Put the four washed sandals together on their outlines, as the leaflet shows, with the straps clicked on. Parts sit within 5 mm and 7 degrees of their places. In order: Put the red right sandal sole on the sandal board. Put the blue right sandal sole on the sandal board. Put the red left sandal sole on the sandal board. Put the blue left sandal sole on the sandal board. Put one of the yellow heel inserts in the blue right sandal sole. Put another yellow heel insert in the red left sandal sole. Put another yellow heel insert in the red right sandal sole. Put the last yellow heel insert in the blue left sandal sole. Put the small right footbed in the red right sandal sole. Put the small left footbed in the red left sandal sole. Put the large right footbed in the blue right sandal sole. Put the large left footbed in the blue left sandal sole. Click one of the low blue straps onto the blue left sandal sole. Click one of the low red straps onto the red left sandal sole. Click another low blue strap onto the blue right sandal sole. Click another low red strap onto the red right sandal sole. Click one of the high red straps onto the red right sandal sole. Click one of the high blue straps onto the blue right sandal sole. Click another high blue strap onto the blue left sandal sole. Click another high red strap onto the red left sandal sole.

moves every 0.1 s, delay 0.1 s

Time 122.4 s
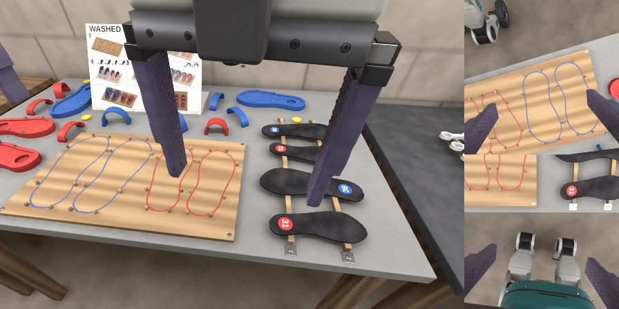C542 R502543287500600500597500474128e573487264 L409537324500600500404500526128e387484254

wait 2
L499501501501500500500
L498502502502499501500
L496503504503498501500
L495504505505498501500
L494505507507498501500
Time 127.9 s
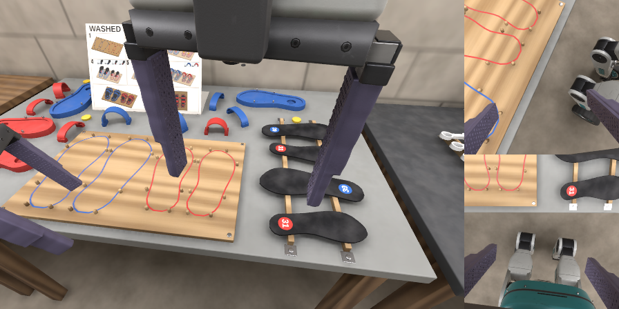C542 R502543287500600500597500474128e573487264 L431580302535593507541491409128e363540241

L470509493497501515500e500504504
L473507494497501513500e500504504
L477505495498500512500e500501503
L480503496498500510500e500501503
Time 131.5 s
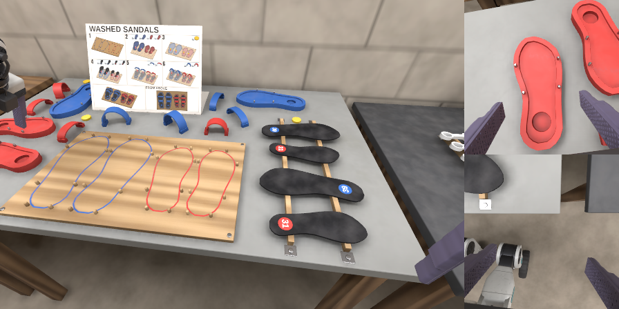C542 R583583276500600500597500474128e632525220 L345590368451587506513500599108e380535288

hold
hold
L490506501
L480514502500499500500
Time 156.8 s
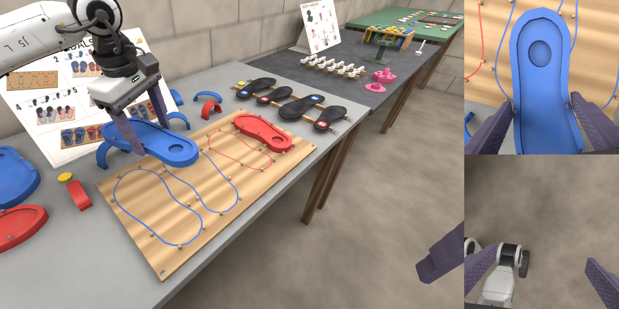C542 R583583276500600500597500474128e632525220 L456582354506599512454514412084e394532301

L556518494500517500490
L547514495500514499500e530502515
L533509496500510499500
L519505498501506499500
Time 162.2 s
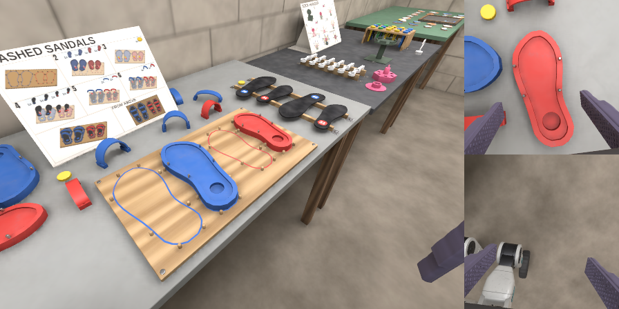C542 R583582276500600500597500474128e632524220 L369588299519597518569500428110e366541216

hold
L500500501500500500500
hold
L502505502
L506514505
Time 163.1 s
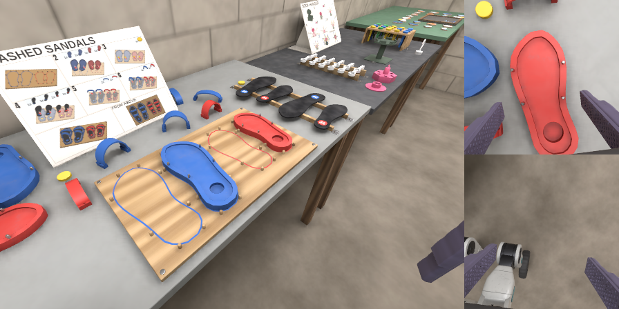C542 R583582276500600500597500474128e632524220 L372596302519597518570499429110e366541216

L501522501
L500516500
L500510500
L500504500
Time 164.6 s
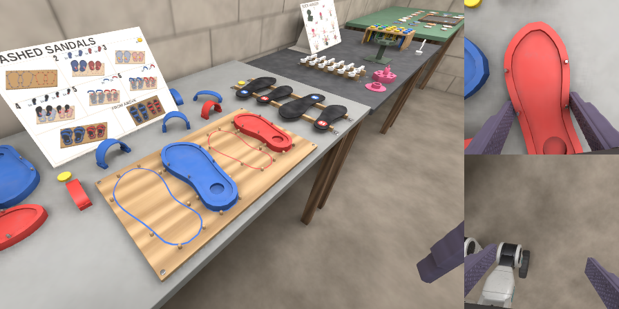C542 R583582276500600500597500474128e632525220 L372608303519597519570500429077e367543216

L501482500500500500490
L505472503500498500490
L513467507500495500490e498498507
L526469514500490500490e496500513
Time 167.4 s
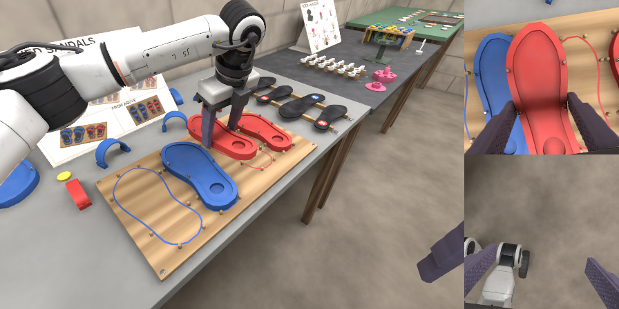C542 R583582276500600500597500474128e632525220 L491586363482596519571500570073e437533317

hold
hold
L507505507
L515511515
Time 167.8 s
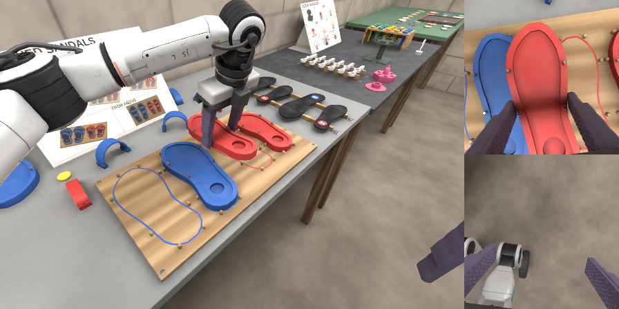C542 R583582276500600500597500474128e632525220 L491586363482597519571500570073e437533317

L521517521500500501500
L523519523
L520520519
L514520514501500500500
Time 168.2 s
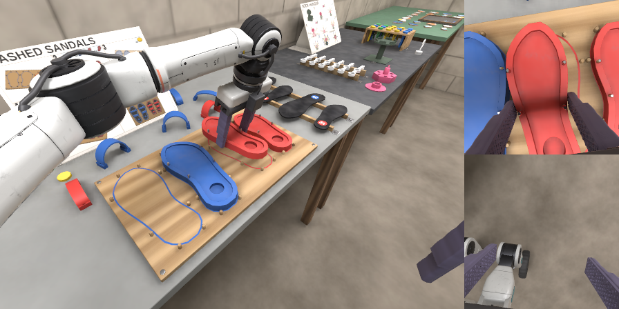C542 R583582276500600500597500474128e632525220 L500594372481597518571501570073e450535316

L507519509
L504517504
L502515502
L501512500
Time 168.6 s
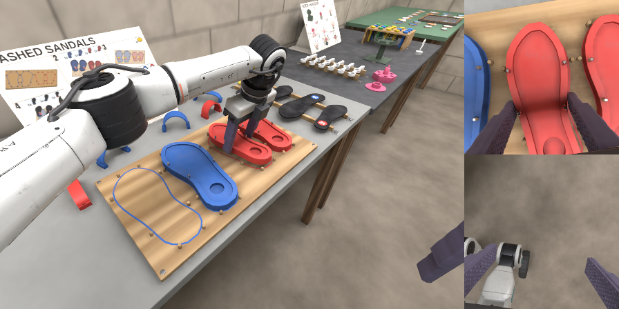C542 R583582276500600500597500474128e632525220 L503602375481596518571501570073e458539315

L500507500
hold
hold
hold
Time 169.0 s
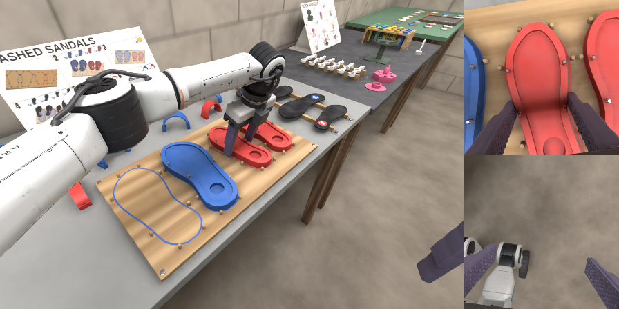C542 R583582276500600500597500474128e632525220 L503604375481596518571501570073e458540315

L500500500500500500529
hold
hold
hold
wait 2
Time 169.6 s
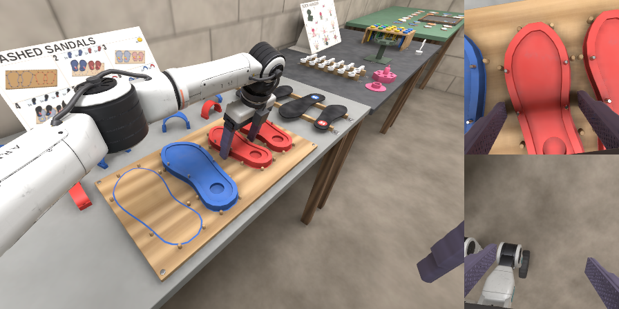C542 R583582276500600500597500474128e632525220 L503604375481596518571501570102e458540315

L500498500
L500487500
L499474499
L496466499
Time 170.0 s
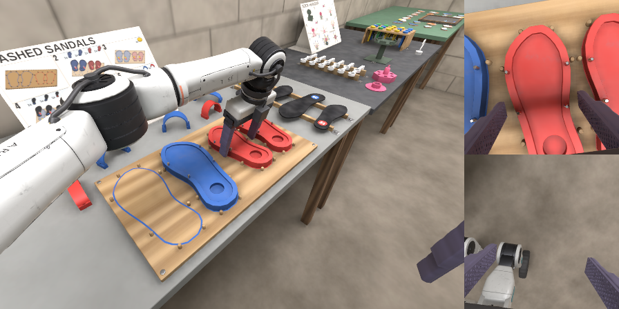C542 R583582276500600500597500474128e632525220 L503600375481596519571501570102e458539315

L489466498
L473472495
L457480493501500499500
L444488492
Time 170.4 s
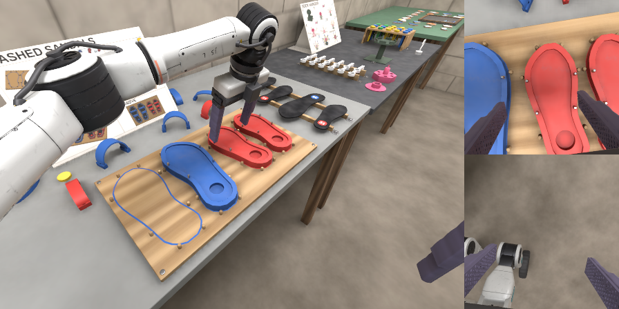C542 R583582276500600500597500474128e632525220 L495587373481596519571500570102e450533316

L438493490500500499500
L437496489500500498500
L437496488
L436496488500499499500
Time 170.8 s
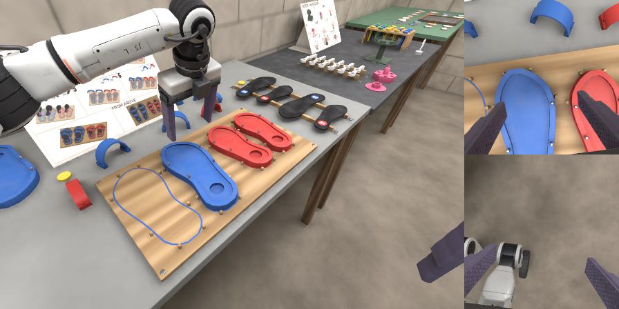C542 R583582276500600500597500474128e632525220 L468584369484596522572496570102e421533314

L436496489500499499500
L436496489500500499500e449498471
L437495489501500499500
L438495489
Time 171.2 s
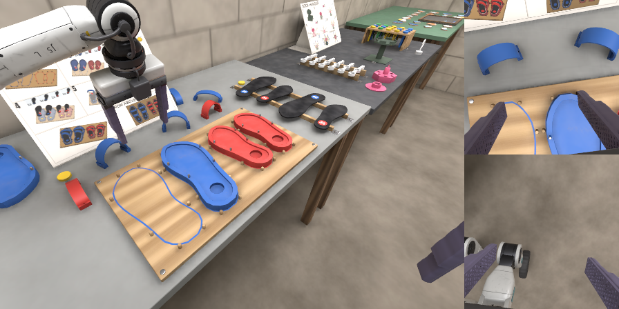C542 R583582276500600500597500474128e632525220 L441581364486596523571494570102e397533303

L437496490500500499500
L437497490500500499500
L437498490501500499500
L437501490501500499500
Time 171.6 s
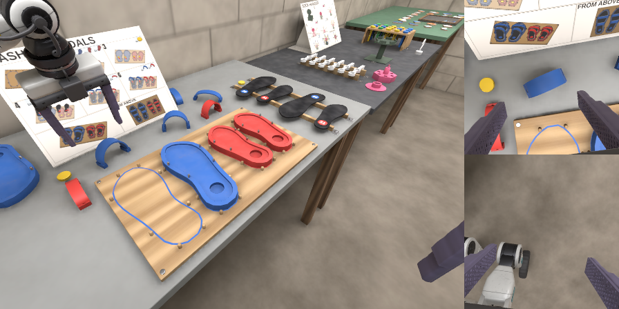C542 R583582276500600500597500474128e632525220 L413579360488596524571491570102e380535287

L437503491501499499500
L437504491
L437505491501500500500
L439507492501500499500
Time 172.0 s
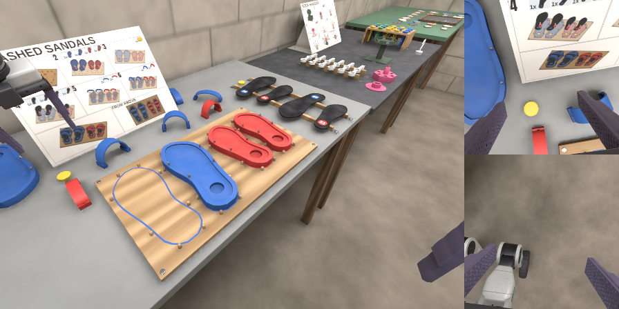C542 R583582276500600500597500474128e632525220 L386581355490596525571489570102e370536271

L442508492501500499500
L451507494501500500500
L460506495
L466506496501500500500
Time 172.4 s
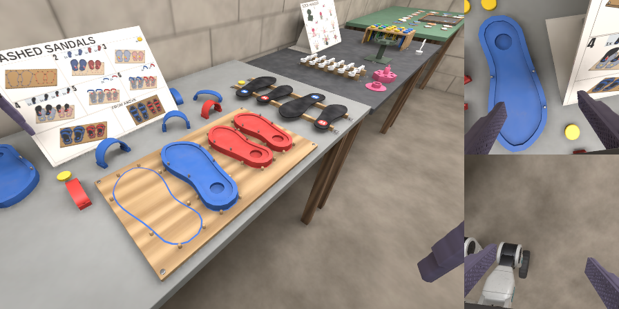C542 R583582276500600500597500474128e632525220 L362584352491596527571487569102e366537262

L470505496
L477504497
L485503498
L492501499
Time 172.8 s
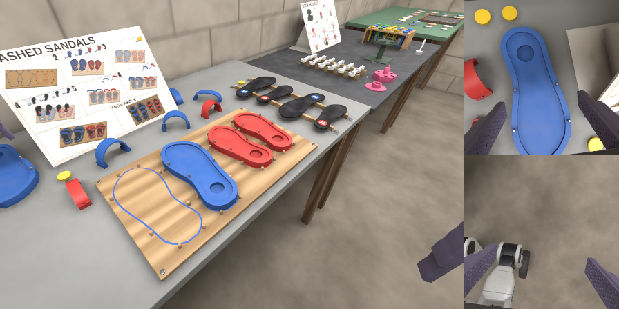C542 R583582276500600500597500474128e632525220 L351586351492596527571486569102e365537259

hold
L500500500
hold
hold
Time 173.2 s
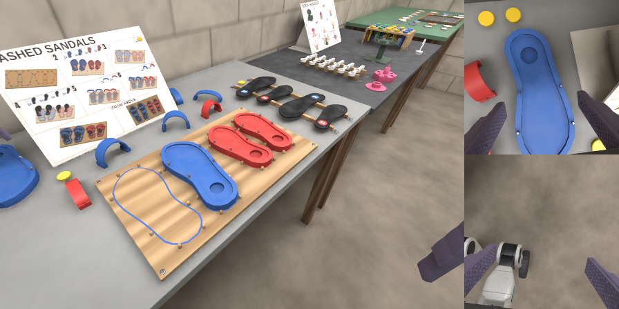C542 R583582276500600500597500474128e632525220 L349586350491596527571487569102e365537259

hold
L498509506500499500512
L497518512
L497525512
L497527508501500500500
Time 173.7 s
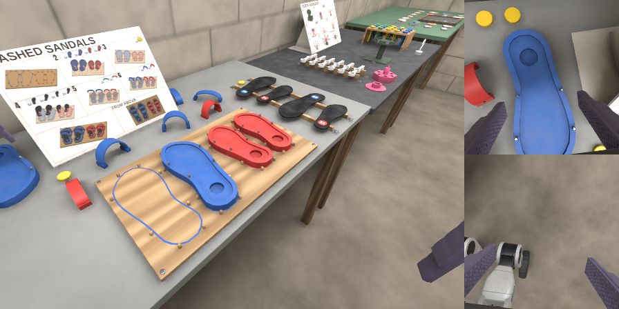C542 R583582276500600500597500474128e632525220 L349590353491596527570487570104e366537261

L498527504
L500525502
L500520501
L500514500
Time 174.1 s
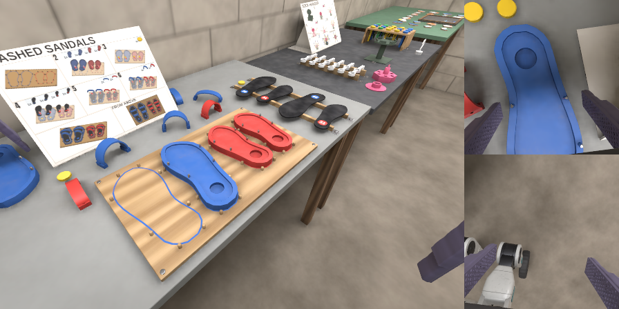C542 R583582276500600500597500474128e632525220 L348602355491596528570486570114e366538262

L500507500
hold
L500500500
hold
L500500500500500500460
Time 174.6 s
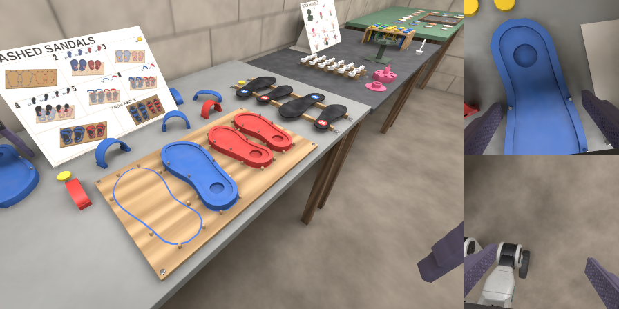C542 R583582276500600500597500474128e632525220 L348606355491596528570486570114e366538262

L500500500500500500460
L500500500500500500460
hold
L500500500500500500460
L500500500500500500490
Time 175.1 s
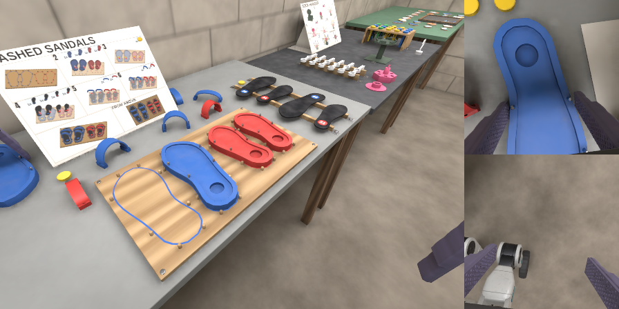C542 R583582276500600500597500474128e632525220 L348606355491596528570486570091e366538262

L500498500500500500490
L500488500500500500490
L500477498500502500490
L501469489500507500490
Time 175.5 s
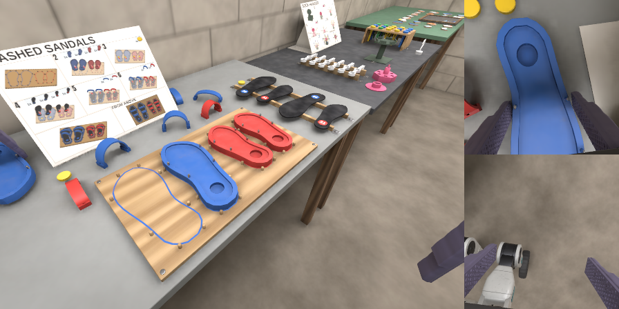C542 R583582276500600500597500474128e632525220 L348602355491596528571486569085e366538262

L502465478500514500490
Re500499500 L502465464500523500490e493502468
L504469454500530500500
L510475454500534499500
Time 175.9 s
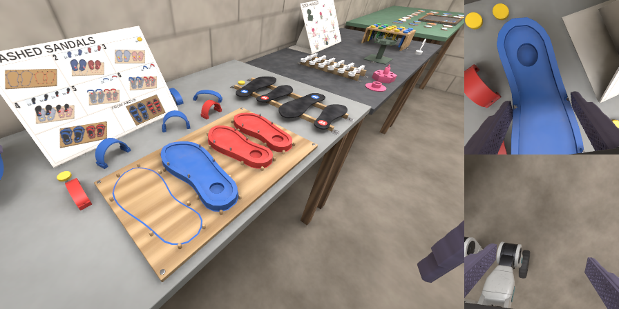C542 R583582276500600500597500474128e632525220 L349588343498596530587487548084e364537253

L517479458499536499500
L525485467499537499500
L530491475499536500500
L534496483499535500500e501504497
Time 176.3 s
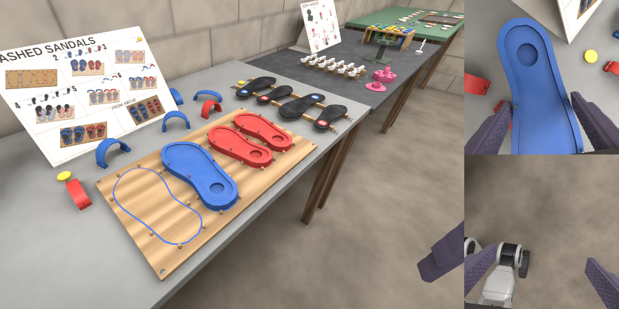C542 R583582276500600500597500474128e632524220 L357580327514596526599486497084e363539240

L538499488499535499500
L543502492499535499500
L547505495500536500500
L550508498500537500500
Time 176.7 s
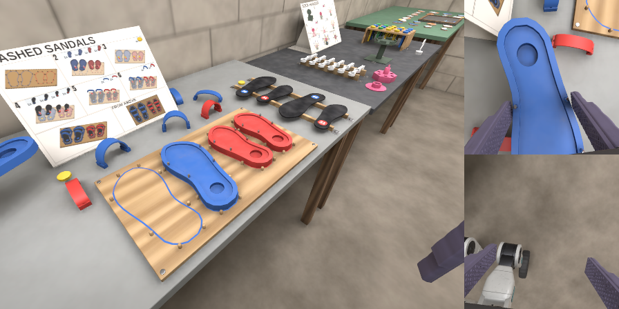C542 R583582276500600500597500474128e632524220 L374580322525596515584486447084e363539240

L551510501499537499500
L551510502499537499500
L551510502500536500500
L551511502500536500500
